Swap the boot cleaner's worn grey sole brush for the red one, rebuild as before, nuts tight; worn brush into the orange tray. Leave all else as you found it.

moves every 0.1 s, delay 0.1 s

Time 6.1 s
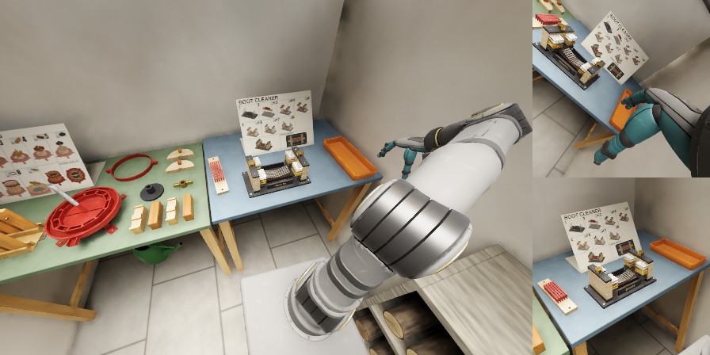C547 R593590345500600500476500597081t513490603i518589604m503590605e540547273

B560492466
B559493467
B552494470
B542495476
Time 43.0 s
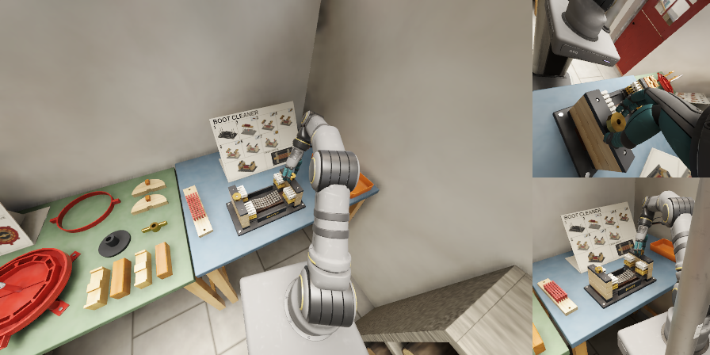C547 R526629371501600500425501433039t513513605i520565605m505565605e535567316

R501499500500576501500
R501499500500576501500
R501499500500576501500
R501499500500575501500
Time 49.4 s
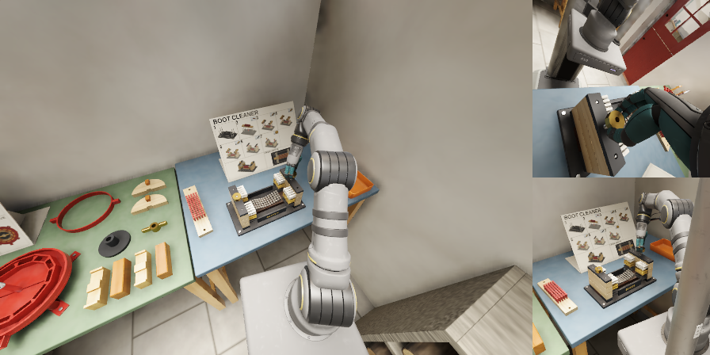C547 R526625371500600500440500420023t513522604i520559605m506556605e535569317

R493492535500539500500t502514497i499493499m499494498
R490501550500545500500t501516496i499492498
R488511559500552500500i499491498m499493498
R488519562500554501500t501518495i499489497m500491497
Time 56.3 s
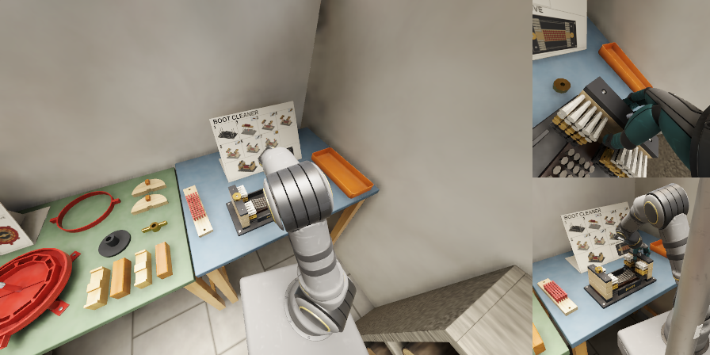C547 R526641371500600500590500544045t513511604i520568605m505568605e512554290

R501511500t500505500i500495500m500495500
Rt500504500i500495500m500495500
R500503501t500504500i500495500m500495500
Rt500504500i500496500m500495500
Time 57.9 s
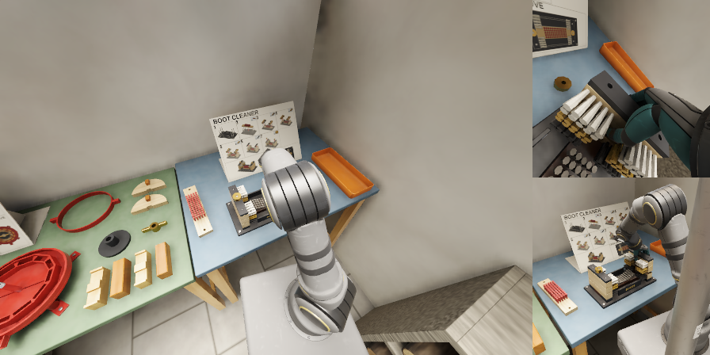C547 R526641371500600500590500544024t513521604i520558605m505558605e511554290

R501455500
R500454500
R500455500
R500464500
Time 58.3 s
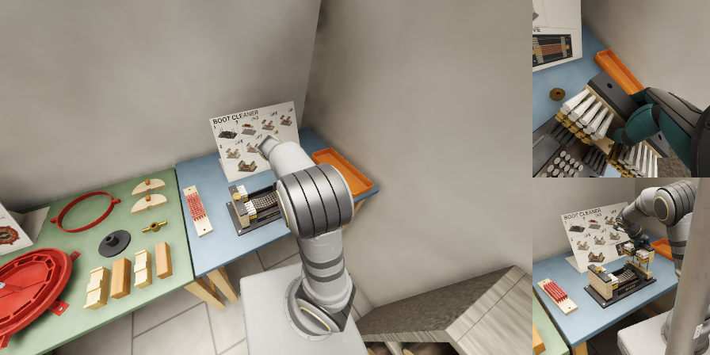C547 R526630371500600500590500544024t513521604i520558605m505558605e516551286

hold
R501488500
hold
hold
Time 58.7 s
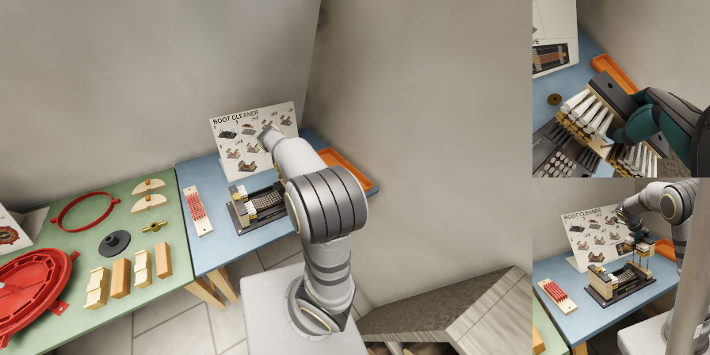C547 R526621371500600500590500544024t513521604i520558605m505558605e519550284

hold
R501498501
R506492502500497501500
R513487504500491501500
R521487506500477501500
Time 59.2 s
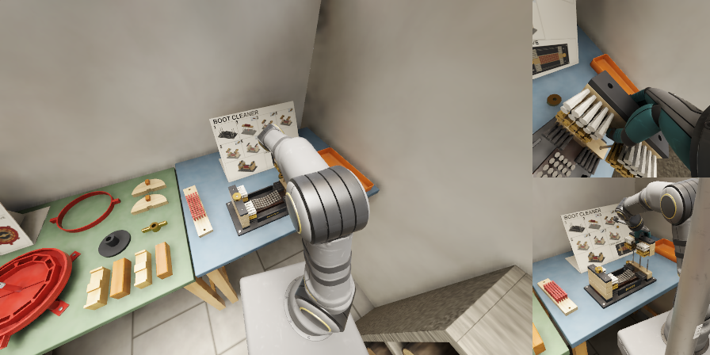C547 R527620371500600500589500545024t513521604i520558605m505558605e520550284

R527492507500463501500
R532498509500452501500
R536503509500447502500
R535504509501450502500
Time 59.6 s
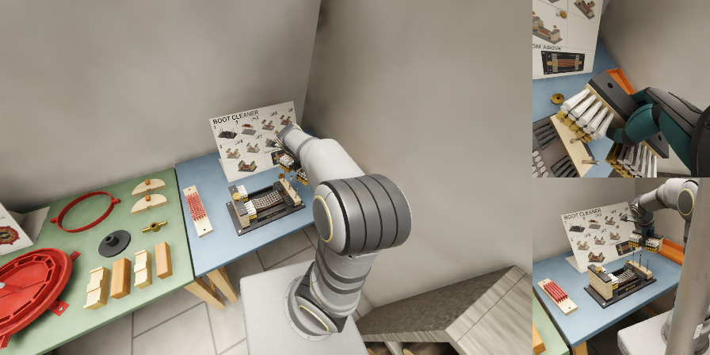C547 R533618373499600499572501569024t513521604i520558605m505558605e528548279

R533504509502456502500
R530503509502461501500
R528503508502464500500
R527503509502464500500
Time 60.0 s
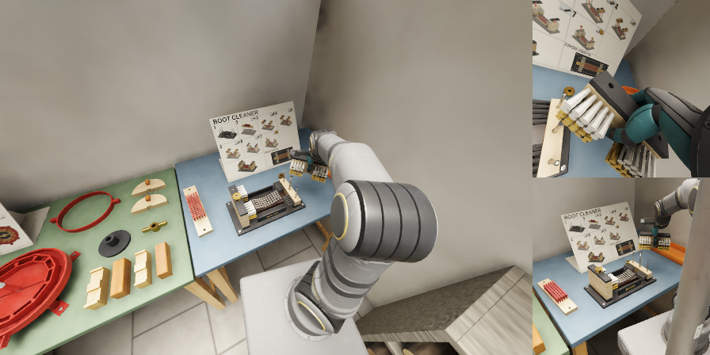C547 R543621375497600497525504597024t513521604i520558605m505558605e533547277

R526503509502464500500
R526506510502460501500
R526511510502454501500e502515549
R525521510502458501500
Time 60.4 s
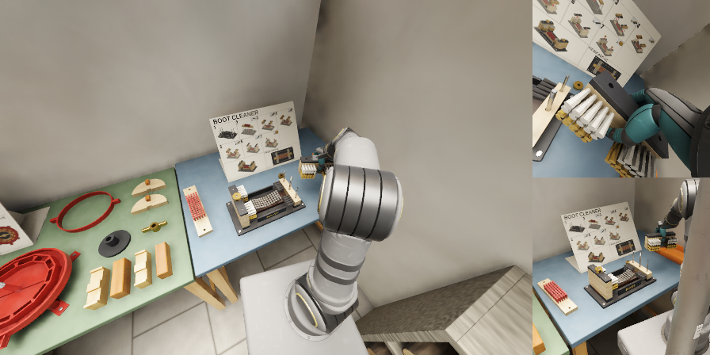C547 R552623377498600496487504599024t513521604i520558605m505558605e530549284

R523532509502470501500
R518543506501483501500
R511550503
R506554501
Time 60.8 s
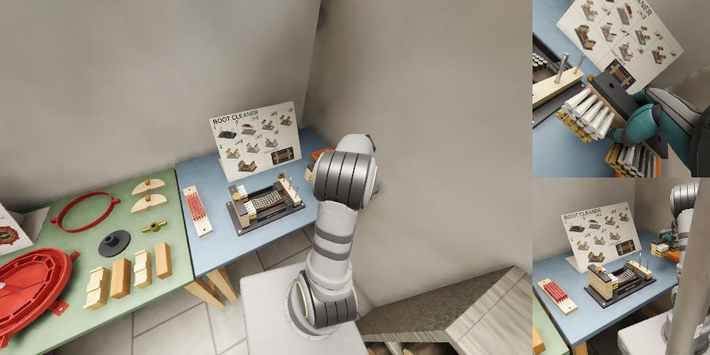C547 R558633380498600496456503590024t513521604i520558605m505558605e532554299

R502556500
R501552499
R500544500
R500534500
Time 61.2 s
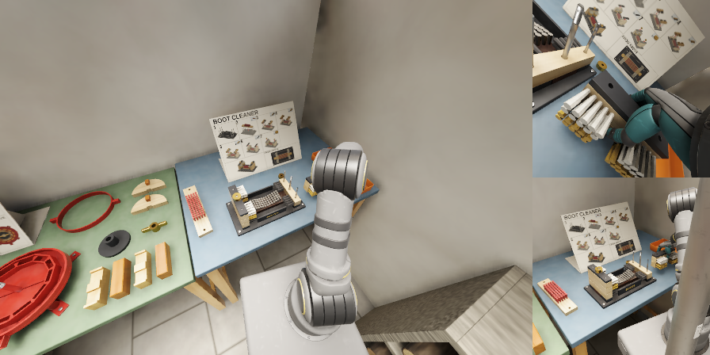C547 R559650380498600496455503589024t513521604i520558605m505558605e534560307

R500524499
R501514499
R500507499
hold
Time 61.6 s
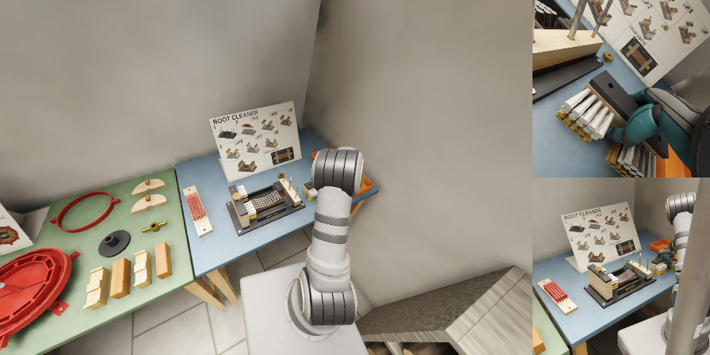C547 R559658380498600496455503589024t513521604i520558605m505558605e535563311

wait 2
R500500500t501518495i499491498m500491497
Rt500505499i500497499m500497499
Rt500499500i500501500m500501500
Rt500499500i500501500
Rt500499500i500502500m500502500
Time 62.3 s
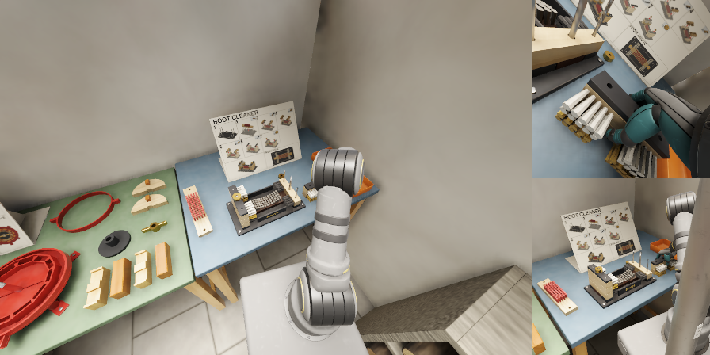C547 R559659380498600496455502589028t513519604i520559605m505559605e536563312

Rt500498500i500502500m500502500
Rt500493500i500506500m500506500
Rt500492500i500508500m500507500
Rt500494500i500505500
hold
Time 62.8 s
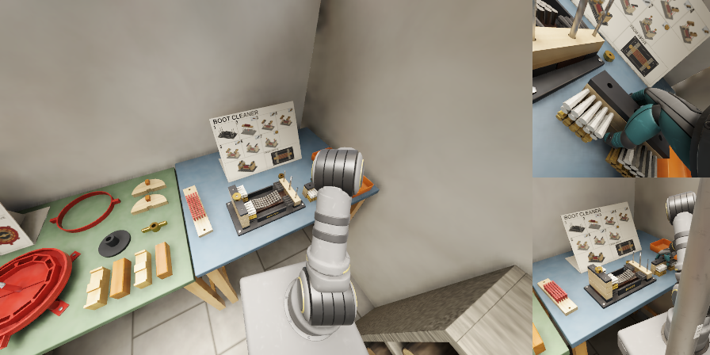C547 R559659380498600496455503589041t513512604i520567605m505566605e536563312

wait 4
R500497501
R500487500
R500474500
R500460500
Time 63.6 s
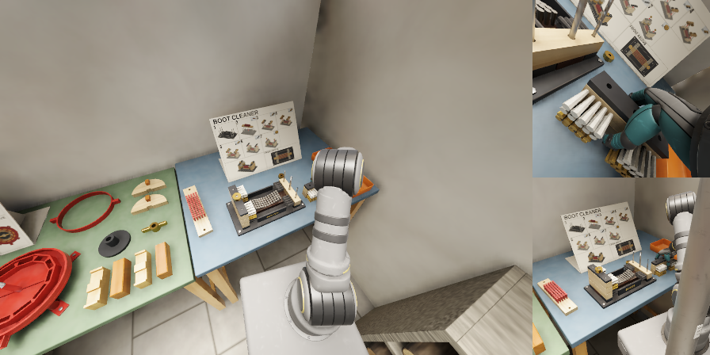C547 R559658380498600496455503589044t513511604i520567605m505567605e535563311

R499450500
R498445500
R493445498500503501500
R488450496500512502500
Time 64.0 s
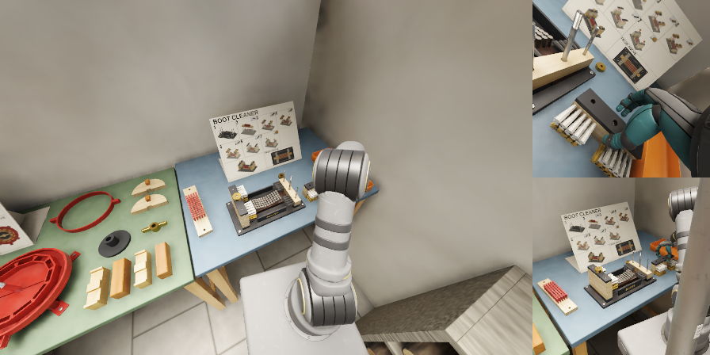C547 R559645380498600496455502589044t513511604i520567605m505567605e534558305

R481458494499523503500
R476468492499536504500
R473477490499545505500
R472484490500545505500
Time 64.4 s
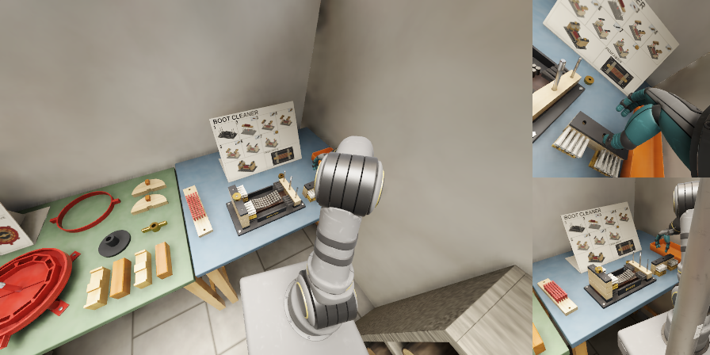C547 R554631378496600496473502596044t513511604i520567605m505567605e531552293

R474489492501541505500
R475492493502536505500
R476493494502533504500
R476493494502533504500
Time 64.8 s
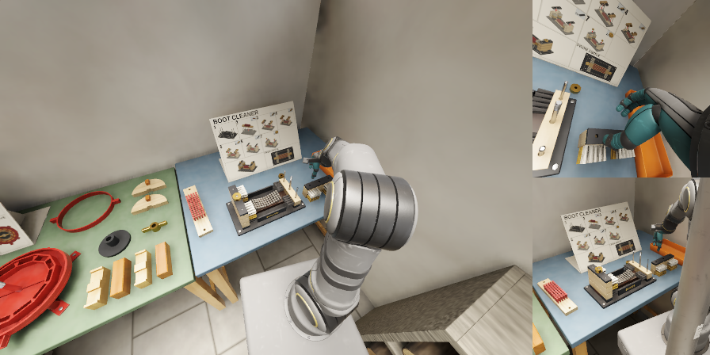C547 R546627375490600499517502598044t513511604i520567605m505567605e532548280

R476493493503534503500
R476493493503536503500
R474494492504541503500
R472496492505549503500
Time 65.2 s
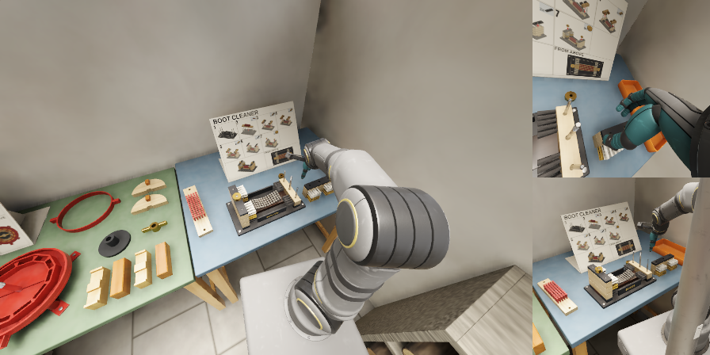C547 R539625373487599504546502589044t513511604i520567605m505567605e534547274

R471504491505548502500
R473515492505540501500
R480528494503526500500
R488539496502514500500e473506520
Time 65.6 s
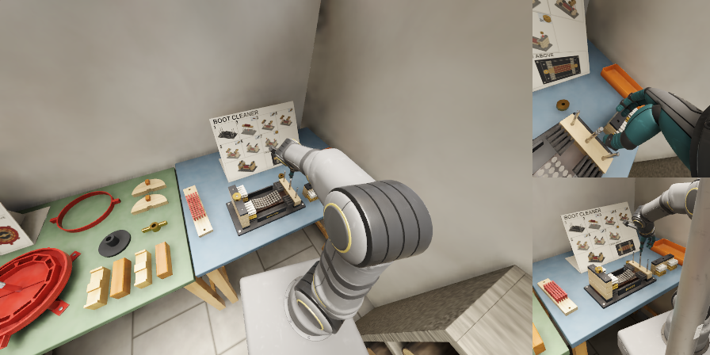C547 R529625370489598516584501554044t513511604i520567605m505567605e530547277

R495546498
R498549499
R500544500
R501535500
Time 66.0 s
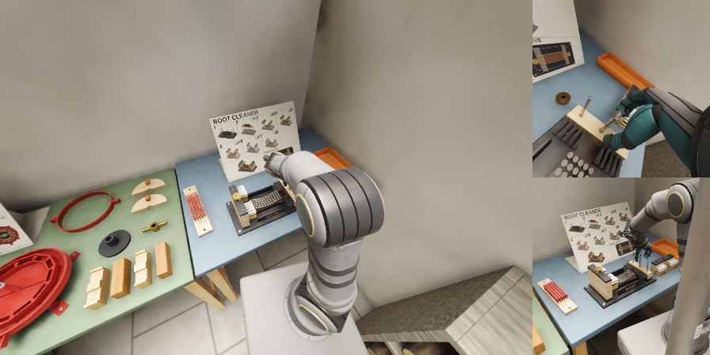C547 R526636369491598519590500544044t513511604i520567605m505567605e522549283

R501525500
R501519500
R501516500t500506500i500495500m500495500
R501515501
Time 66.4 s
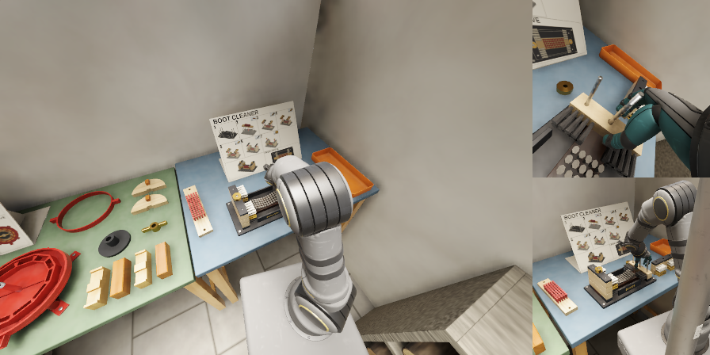C547 R526647369491598519590500544044t513511604i520567605m505567605e516552288

R500511501i500495500m500495500
R500507501t500504500i500496500m500495500
Rt500504500i500496500m500495500
Rt500504500i500496500m500495500
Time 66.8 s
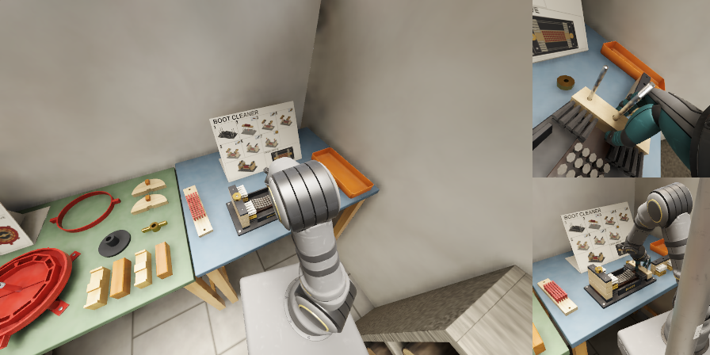C547 R526652369491598519590500544032t513516605i520561605m505561605e514553290

Rt500504500i500496500m500495500
Rt500501500i500501500m500499500
Rt500510497i500497499m500496498
Rt502521494i499491498m500491496
Rt502527491i499487497m500487495
Rt502525491
Rt502526491i498487496m499486495
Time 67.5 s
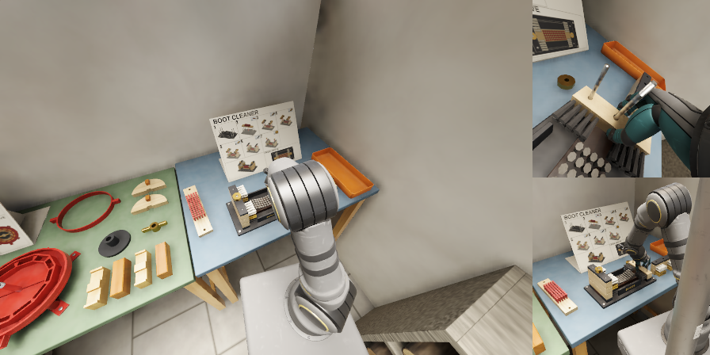C547 R526652369491598519590500544025t513521604i520558605m506558605e513553290

R501496500
R501490500
R501481500
R500471500
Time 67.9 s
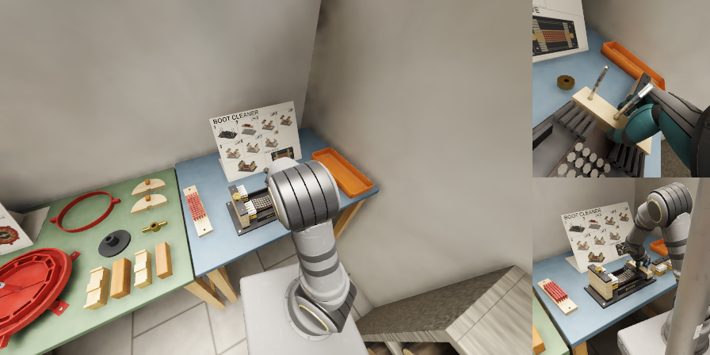C547 R526651369491598519590500544024t513521604i519557605m505557605e514553289

R500463500
R500458500
R500456500
R500455500
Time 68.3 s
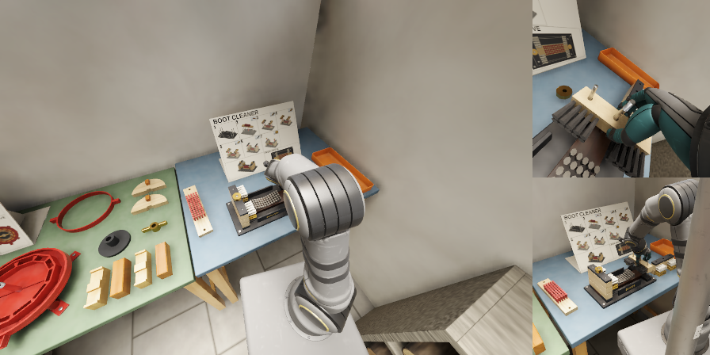C547 R526641369491598519590500544024t513521604i519557605m505557605e520550284

R500455500
R500456500
R500464500
R501477500
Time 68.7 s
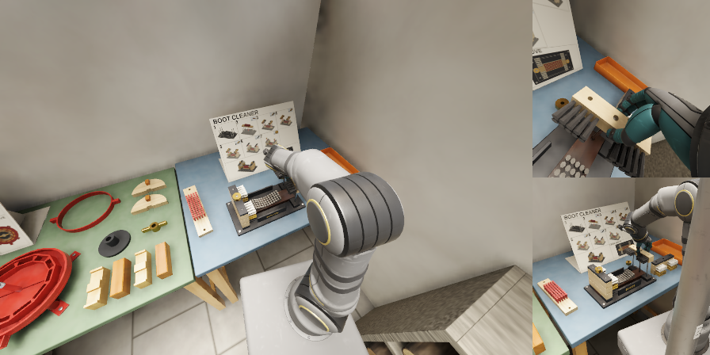C547 R526628369491598519590500544024t513521604i519557605m505557605e527548279

hold
R501496501
hold
R500499501
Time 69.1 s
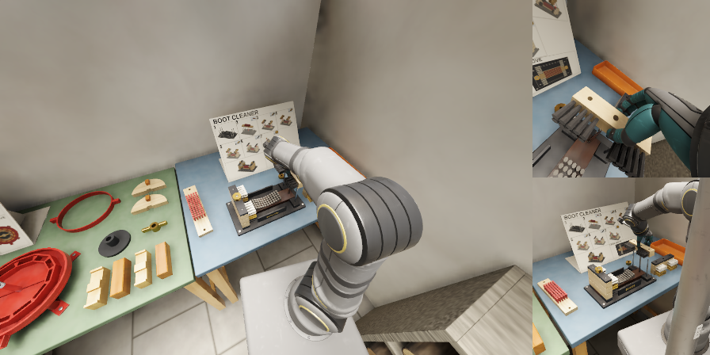C547 R526622369491598519590500544024t513521604i519557605m505557605e529547277

hold
hold
hold
R500500501
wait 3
R505494508
R511490518
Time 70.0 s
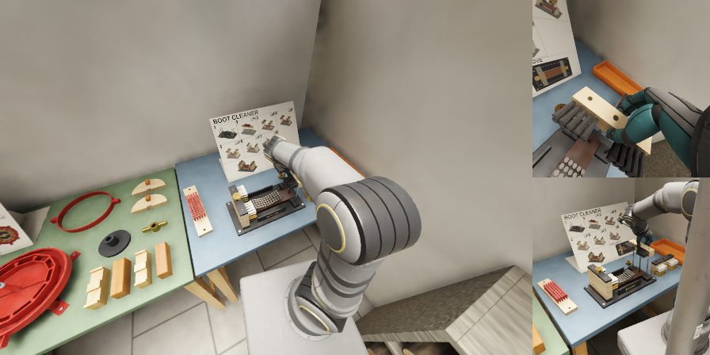C547 R526622369491598519590500543024t513521604i519557605m505557605e529547277

R521496533500500501500
R529507546
R536518556
R539524561501500501500
